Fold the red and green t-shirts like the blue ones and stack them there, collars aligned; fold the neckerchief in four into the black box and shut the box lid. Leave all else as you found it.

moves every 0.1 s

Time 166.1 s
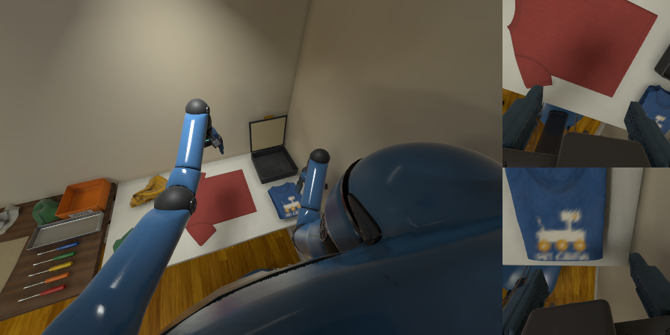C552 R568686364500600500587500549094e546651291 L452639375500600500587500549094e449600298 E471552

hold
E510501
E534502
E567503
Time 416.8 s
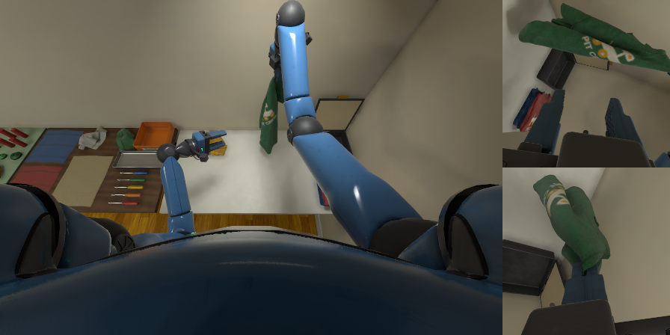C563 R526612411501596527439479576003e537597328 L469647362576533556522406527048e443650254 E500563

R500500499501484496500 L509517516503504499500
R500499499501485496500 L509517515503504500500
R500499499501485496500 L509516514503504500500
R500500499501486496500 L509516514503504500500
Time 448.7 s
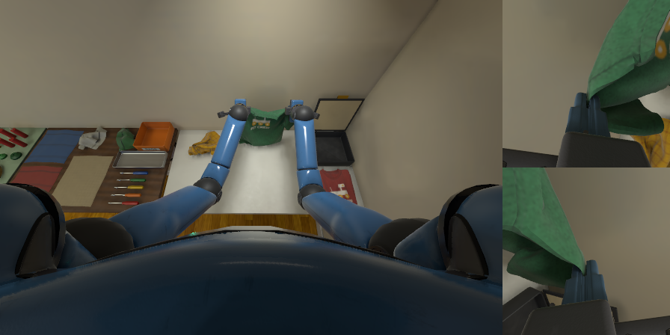C563 R548658415499560580500420560003e551639290 L486657416501560580499580440002e461635294 E500563

R500519480497500500500 L499520480496500500500
R500520480497500500500 L499520480497500500500
R500521479497500500500 L500520479497500500500
R500521478497500500500 L500521478497500500500
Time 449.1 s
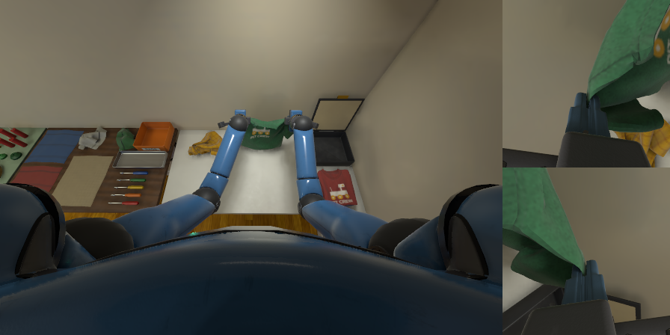C563 R548667406499564577500423564003e551643283 L486666407501564577499577436002e459639287 E500563

R500520477498500500500 L499521478497500500500
R500520477498500500500 L499521477497500500500
R500521477498500500500 L500521476
R499521477498500500500 L500520476498500500500
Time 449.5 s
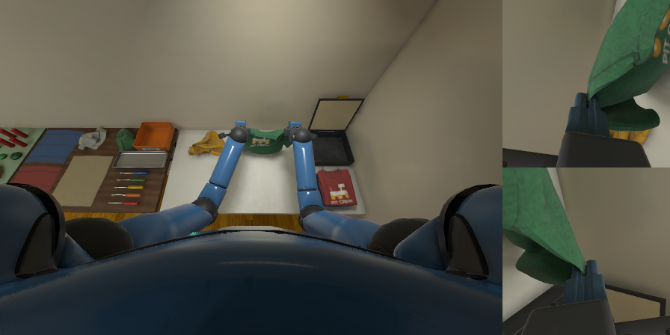C563 R548676396499567574500426567003e551646273 L486676397501567574499574433002e457643279 E500563

R499520476498500500500 L499520476498500500500
R500520476498500500500 L499520477498500500500
R500520476498500500500 L500520477498500500500
R500518477498500500500 L500518477498500500500
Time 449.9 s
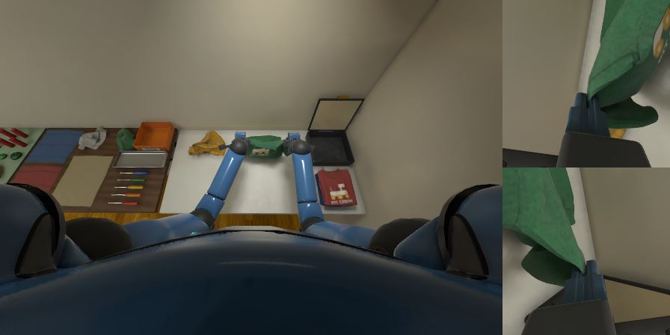C563 R548685386499569572500428569003e552649263 L485685387501569572499572431002e454646270 E500563

R500518477498500500500 L499518477498500500500
R500518477498500500500 L499518477498500500500
R500518477 L500518477
R500518477499500500500 L500518477498500500500
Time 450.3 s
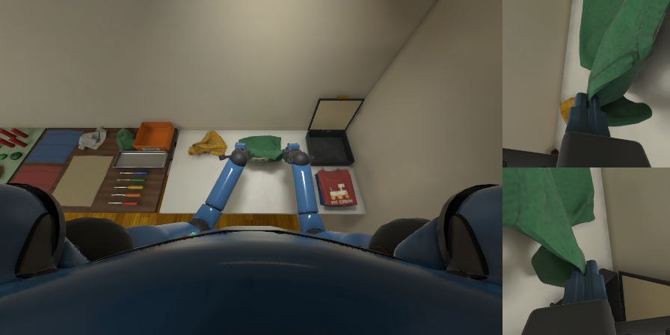C563 R548693376499571571500429571003e552650254 L485693376501571571499571429002e452649262 E500563

R500517477498500500500 L499518477
R500517477 L500517477499500500500
R500517478499500500500 L500517477498500500500
R500516478498500500500 L499516478
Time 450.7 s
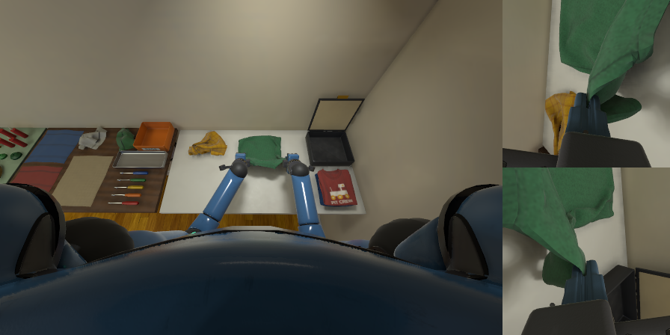C563 R548701366499572569500431572003e552650246 L485701366501573569499569427002e449650255 E500563

R500516477 L499516478499500500500
R500515477499500500500 L500515477499500500500
R500514477499500500500 L500514477498500500500
R500513478499500500500 L500514478
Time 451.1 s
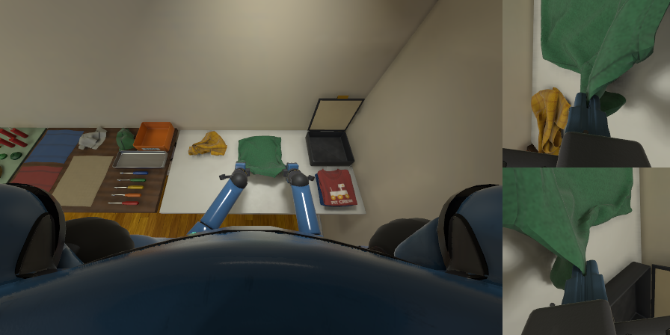C563 R548708355499574568500432574003e553650237 L485707356501574568499568426002e446650248 E500563

R500513478499500500500 L499513478499500500500
R500512478499500500500 L499512477499500500500
R500512476499500500500 L499511477499500500500
R500512475499500500500 L500512475
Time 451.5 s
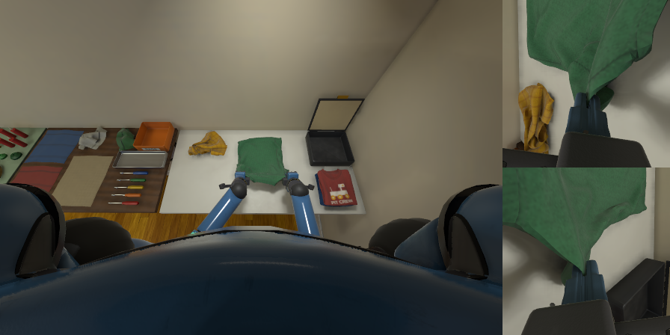C563 R548713347499575567500433575003e553649229 L485712347501575567499567425002e442650242 E500563

R500511473499500500500 L500512473498500500500
R500511472499500500500 L500511472
R499511472499500500500 L499510472
R499510473499500500500 L499510473499500500500
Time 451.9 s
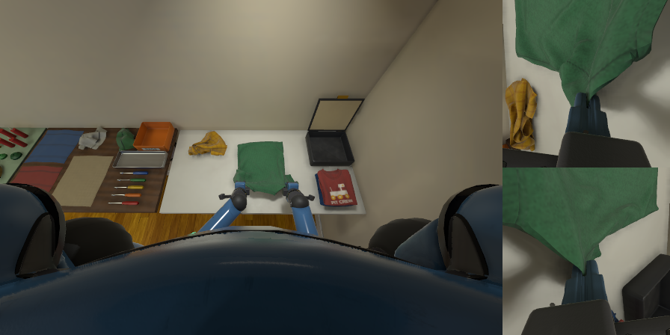C563 R548718333499576565500435576003e554646220 L485718334501576565499565424002e437649236 E500563

R500509474499500500500 L499510474
R501509475499500500500 L499509475499500500500
R500507478 L500508478
R500506482 L500506483499501500500
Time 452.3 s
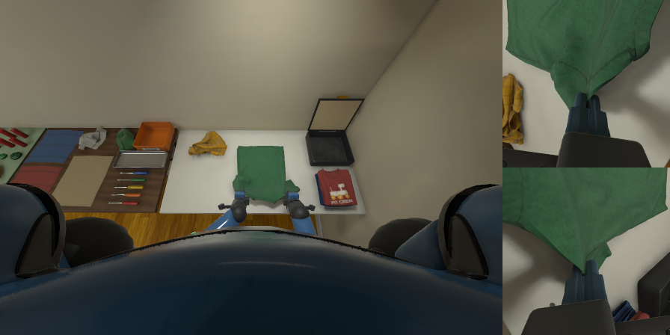C563 R549722322499577564500436577003e555644212 L484722323500576565499565424002e431648233 E500563

R500504488499500500500 L500505488
R500503493 L500503492499500500500
R500501496
L500500499
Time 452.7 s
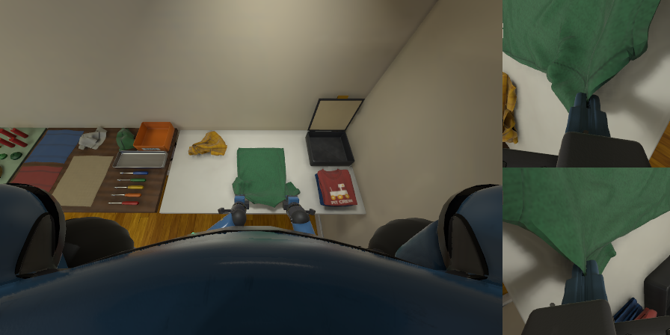C563 R549724318499577564500436577003e556643210 L484723319501577564499564423002e429648232 E500563

hold
hold
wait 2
R500503500 L500502499
R500506498 L500505498
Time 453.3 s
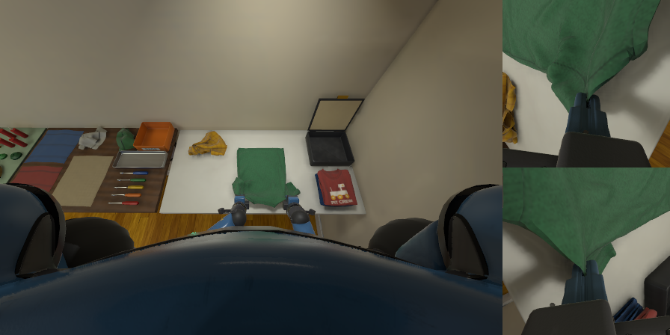C563 R549724318499577564500436577003e556643210 L484724319501577564499564423002e429648232 E500563

R500509496501500500500 L500509497501500500500
R500512494 L500512495
R500514494501500500500 L500515494501500500500
R500515494502500500500 L500516494501500500500
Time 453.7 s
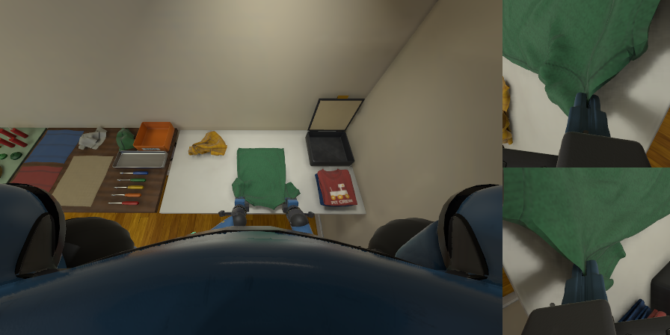C563 R549729316500576565500435576003e556643210 L484729317500576565499565424002e429648233 E500563

R500515494 L500515494501500500500
R500514494501500500500 L500513494501500500500
R499510496 L500510495
R499506497 L500506497
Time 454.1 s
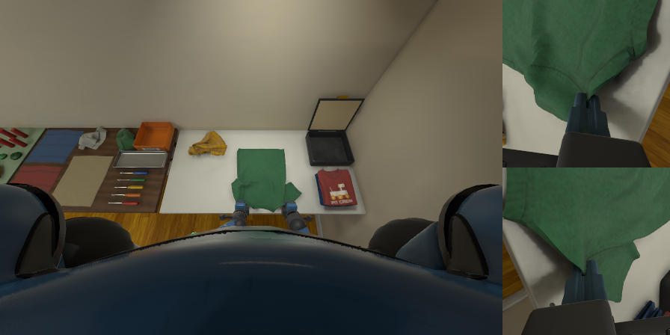C563 R548735314500575566500434575003e557643211 L484735315500575566499566425002e430648235 E500563

R500503498 L500503499
hold
hold
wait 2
R500499502500500500506 L500499501501500500510
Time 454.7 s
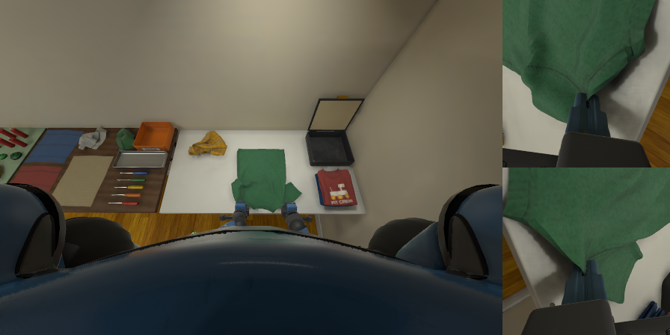C563 R548736314500575566500434575003e557643212 L484736315500575566499566425002e430648235 E500563

R500497503500500500513 L500497502501500500514
R500496504 L500497503
R500497503500500500512 L500497503
R500498502
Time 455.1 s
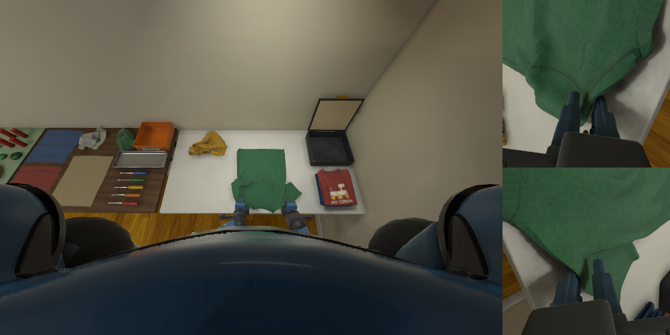C563 R548735315500575566500434575017e556643212 L484735316501574567499567426016e430648235 E500563

L500499501
hold
hold
R500499497 L500499496499500500500
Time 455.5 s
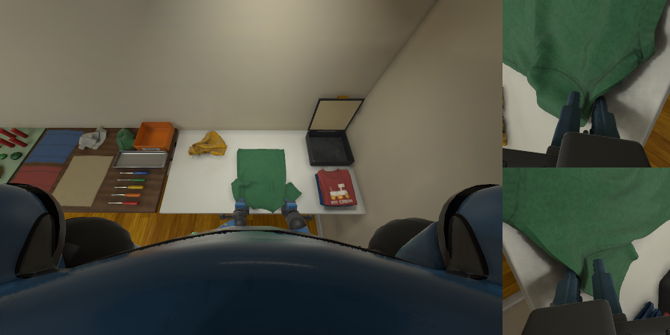C563 R548735315500575566500434575017e556643212 L484734316500575567499567425016e430648235 E500563

R500499493499500500503 L499499492498500500503
R501498488498500500500 L498498489498500500500
R502498486497500500500 L498498487497500500500
R502497488496500500500 L498497487496500500500
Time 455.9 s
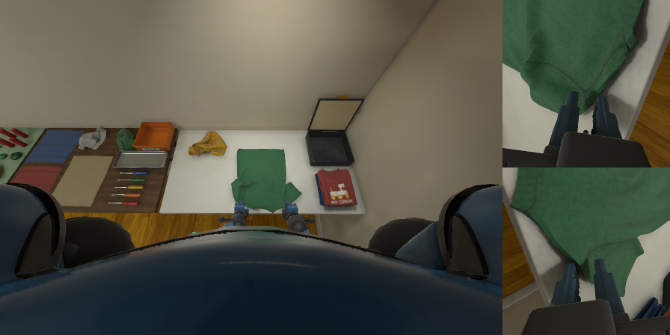C563 R549734310499577563500437577020e557642209 L484734311500577563499563423019e427648234 E500563

R503496491496501500500 L498496491496500500503
R505495495495502501500 L496495496495498499500
R506493499493504503504 L494493500493495497500
R509490502491508505500 L490490502491492495500
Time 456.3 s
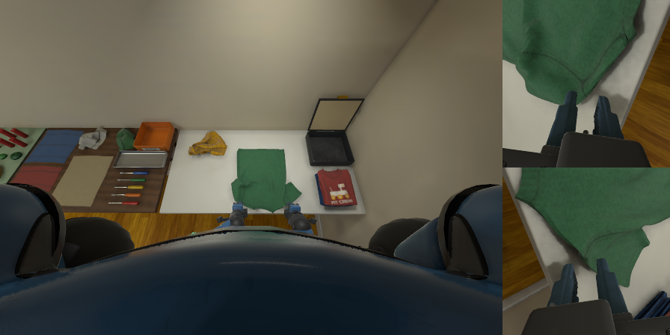C563 R551732308500582557504443582024e554641207 L482731309500582558503558418022e426647231 E500563

R512488502491511506500 L488488502491489494504
R511489502492511506500 L489489501492489494500
R509491501493509505503 L491491501494491495500
R508492501494508505500 L492492501495492496500
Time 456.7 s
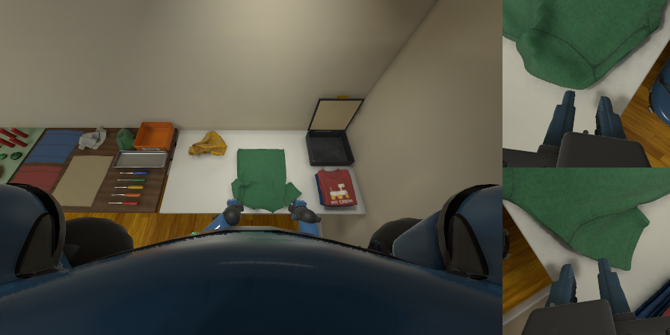C563 R556726309500589546523455586027e549642209 L477726310500589546522545414026e427646227 E500563

R508493501495508504500 L492492501495492496500
R508493502496508504500 L492493502495492496500
R508494502496508504500 L492494502495492496504
R508494501496508504500 L493494502496492496500
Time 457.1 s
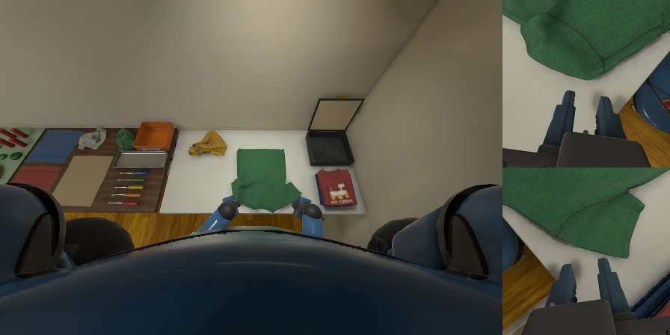C563 R559724310500592540536463585027e546643211 L473723310500592539536537414026e429646224 E500563

R508494501495508503503 L492494501496492497500
R509494503496508503500 L492494502496492497500
R509494504497509503504 L492495504497491497500
R508495503496509503500 L492495505497491497500
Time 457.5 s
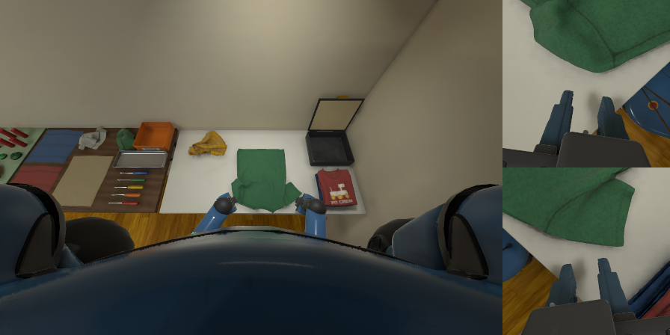C563 R563721311500594534549470582031e545644215 L470721312500594534548530418030e432646223 E500563

R509495504496509503500 L492494505497491497500
R510495506497510503500 L490494505497490497500
R510495506497511503500 L490495506496489497503
R510495507496512503500 L490495507496488498500
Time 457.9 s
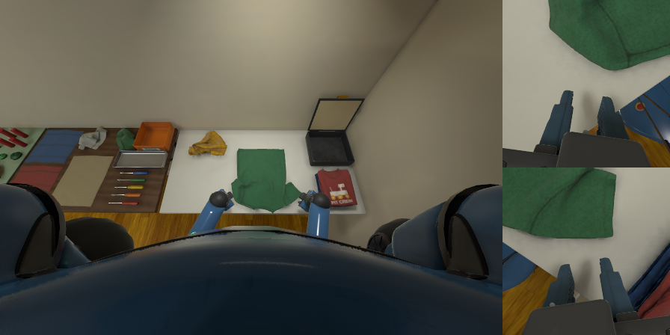C563 R567719313500596530563477574031e545646220 L466718314500596529562523425030e435647224 E500563

R510495507496512503500 L490495508497488498500
R510495508497511503500 L490495508497489497500
R510495508497511503503 L490495508497489497500
R510495508496511503500 L490495508497489497500
